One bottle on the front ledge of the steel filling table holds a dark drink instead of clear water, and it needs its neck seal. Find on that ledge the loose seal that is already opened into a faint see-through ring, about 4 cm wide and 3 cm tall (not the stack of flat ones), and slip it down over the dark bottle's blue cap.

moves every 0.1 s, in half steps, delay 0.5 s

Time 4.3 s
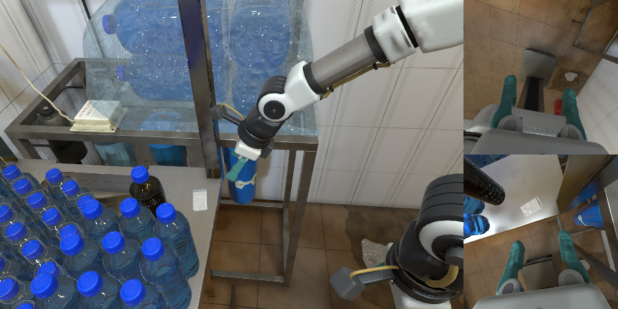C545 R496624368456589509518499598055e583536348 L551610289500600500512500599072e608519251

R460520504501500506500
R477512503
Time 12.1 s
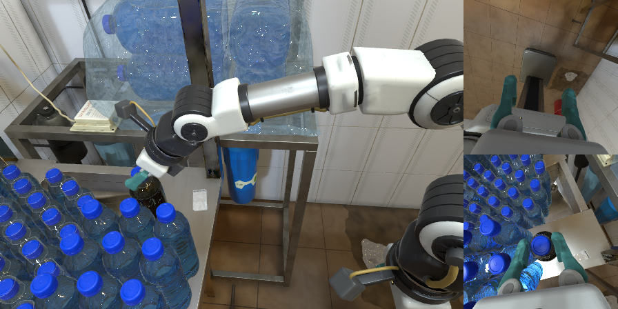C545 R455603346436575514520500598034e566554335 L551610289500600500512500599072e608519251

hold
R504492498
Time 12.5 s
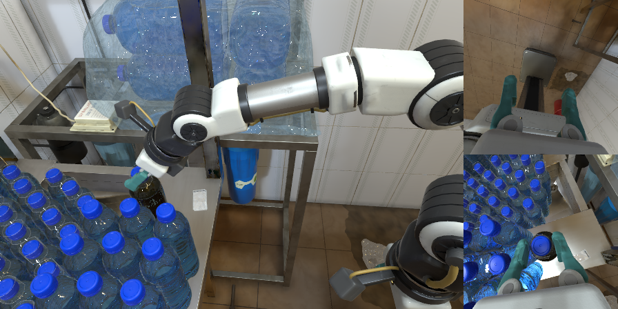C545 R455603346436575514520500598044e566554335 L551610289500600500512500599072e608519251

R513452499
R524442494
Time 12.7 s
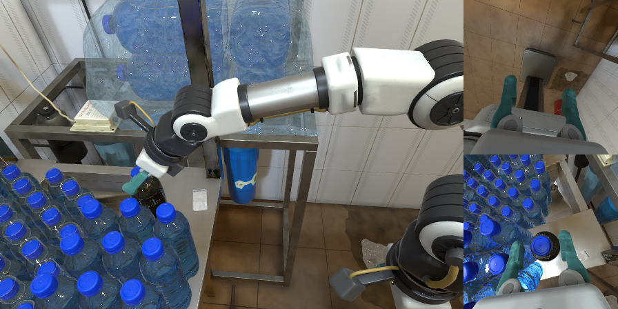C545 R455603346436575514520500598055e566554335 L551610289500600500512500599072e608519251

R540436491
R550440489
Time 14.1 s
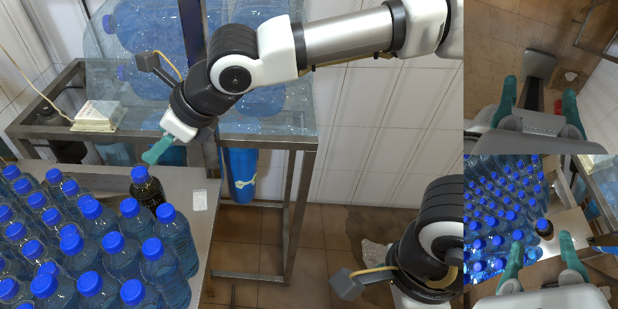C545 R469582343436575514521500598055e581536333 L550610289501600500512500599072e608520251

hold
hold
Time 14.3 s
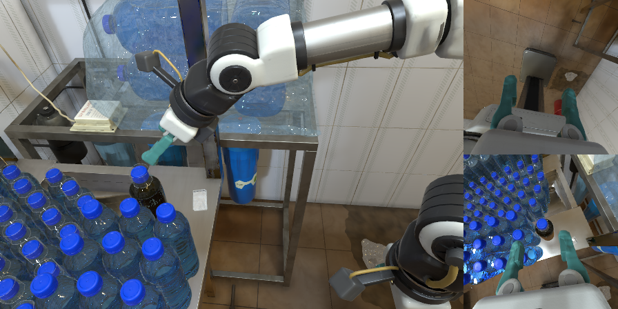C545 R469582343436575514520500598055e581536333 L551610289500600500512500599072e608519251

hold
hold
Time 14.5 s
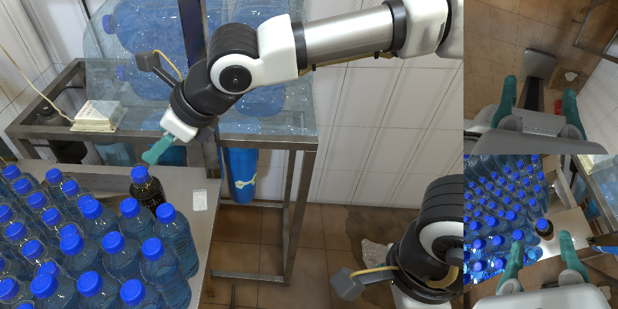C545 R469582343436575514520500598055e581536333 L551610289500600500512500599072e608519251

hold
hold
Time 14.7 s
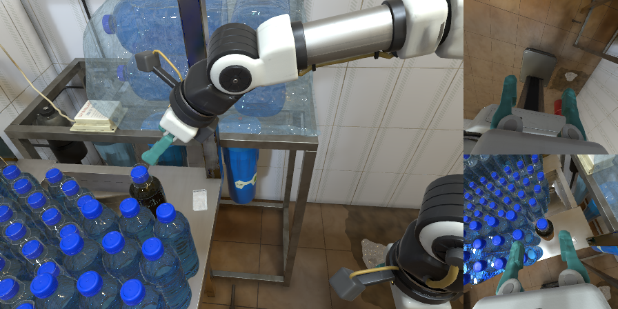C545 R469582343436575514520500598055e581536333 L551610289500600500512500599072e608519251

done
